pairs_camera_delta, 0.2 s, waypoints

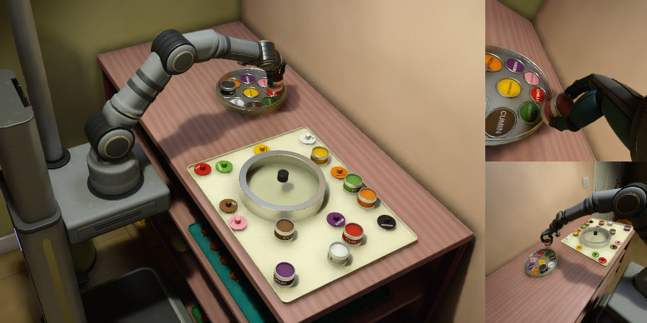R 101 -260 1807, 3 62 78, 44 -71 55, 43, tips 13 13 105, 17 68 105, 3 68 105. Base. Camera 1141, 5 -74 -67

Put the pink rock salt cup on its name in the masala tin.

position x=-10 y=-45 z=+48 rotation rx=+0.4 ry=+0.1 rz=+0.0 grip=-15 thumb thumb_x=+1 thumb_y=+16 thumb_z=-3 index index_x=+0 index_y=-11 index_z=-1 middle middle_x=+0 middle_y=-5 middle_z=-1 | base forward=+0 left=+0 turn_left=+0.0
